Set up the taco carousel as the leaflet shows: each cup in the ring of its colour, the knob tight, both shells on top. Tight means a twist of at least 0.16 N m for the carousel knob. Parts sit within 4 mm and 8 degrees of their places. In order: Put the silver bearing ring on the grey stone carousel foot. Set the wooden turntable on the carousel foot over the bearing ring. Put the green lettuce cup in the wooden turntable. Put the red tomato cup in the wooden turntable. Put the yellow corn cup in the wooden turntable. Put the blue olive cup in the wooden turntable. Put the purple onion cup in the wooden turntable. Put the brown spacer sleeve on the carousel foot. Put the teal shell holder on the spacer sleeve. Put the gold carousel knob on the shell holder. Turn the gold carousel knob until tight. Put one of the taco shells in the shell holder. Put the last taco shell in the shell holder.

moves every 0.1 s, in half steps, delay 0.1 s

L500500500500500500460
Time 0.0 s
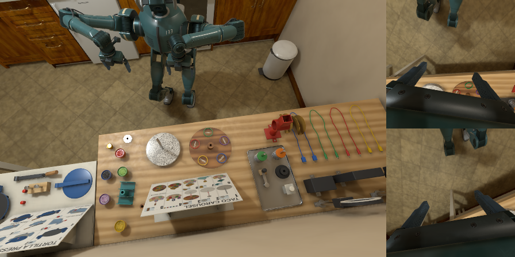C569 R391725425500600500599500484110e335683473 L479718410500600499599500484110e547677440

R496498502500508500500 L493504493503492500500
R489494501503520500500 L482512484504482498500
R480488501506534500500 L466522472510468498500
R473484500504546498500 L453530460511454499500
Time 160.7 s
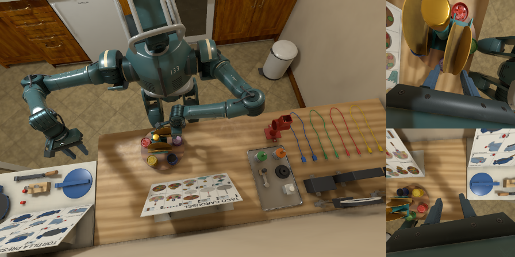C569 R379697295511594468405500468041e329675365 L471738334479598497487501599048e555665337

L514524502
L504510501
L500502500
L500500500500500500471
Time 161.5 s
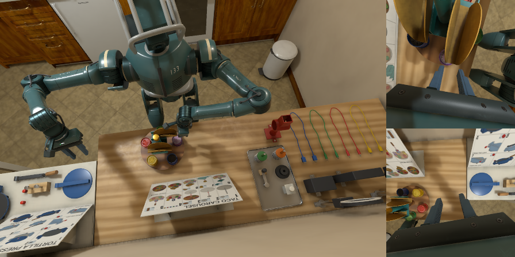C569 R379697295511594468405500468041e329675365 L476742335479598497487501599028e560667340

hold
L497500500
L486500498
L474500496
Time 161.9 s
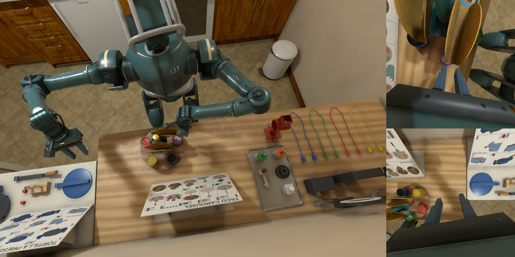C569 R379697295511594468405500468041e329675365 L476742335480598497487501599019e559667340

L469500496
L466500496
L469500496
L473500497
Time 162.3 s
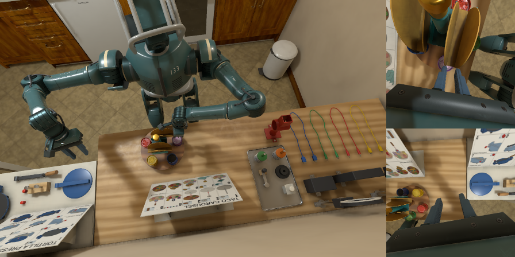C569 R379697295511594468405500468041e329675365 L470742334480598497487501599019e553668336

L486500498
hold
L500500500
hold
L501498501
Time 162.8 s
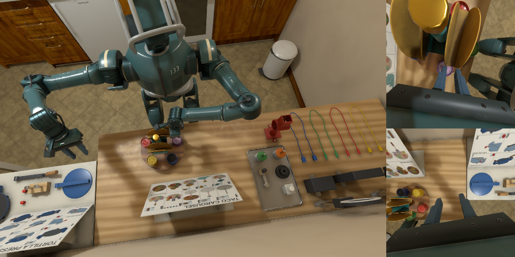C569 R379697295511594468405500468041e329675365 L466742333479598497487501599019e550668334

L511482502
L521462500500500500540
L526440502500500506540e541468532
L524424503499500510540
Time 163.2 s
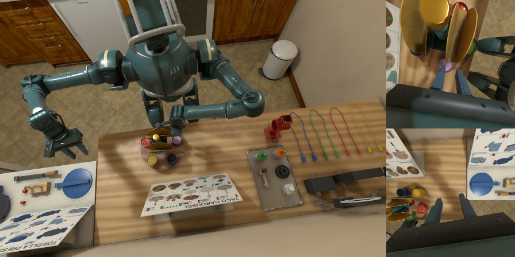C569 R379697295511594468405500468041e329675365 L469737334479598497487501599029e553666336

L514410502498500520536
L503402500497500527500
L499402499497500530500
L496410499499500528500
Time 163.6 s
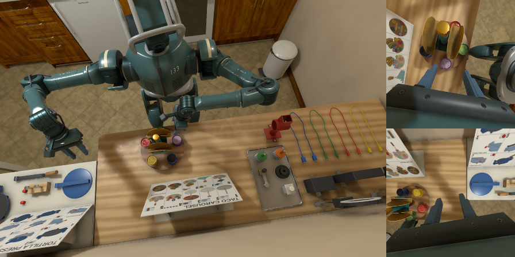C569 R379697295511594468405500468041e329675365 L472717334464593495487501599065e565661346

L496434499498500523500
L499456499498500514500e518496522
L499480499
L499494499
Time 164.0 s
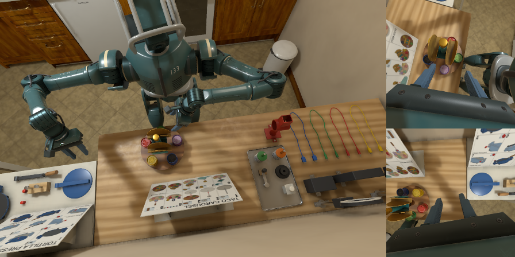C569 R379697295511594468405500468041e329675365 L472704334451587493487501599069e572661353

hold
hold
hold
hold
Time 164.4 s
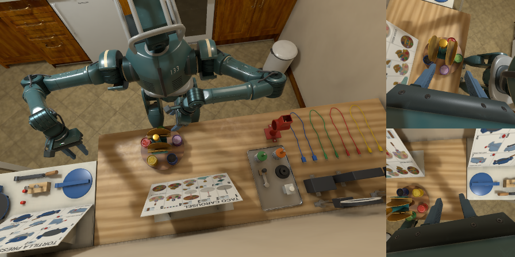C569 R379697295511594468405500468041e329675365 L472704334451587493487501599069e572660353

hold
hold
hold
hold
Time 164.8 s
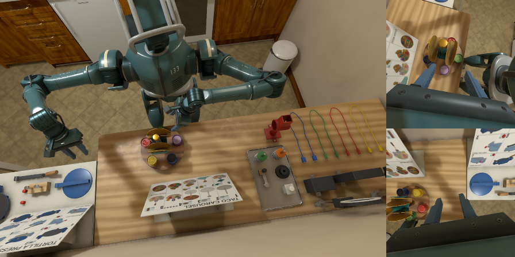C569 R379697295511594468405500468041e329675365 L472704334451587493487501599069e572660353

done
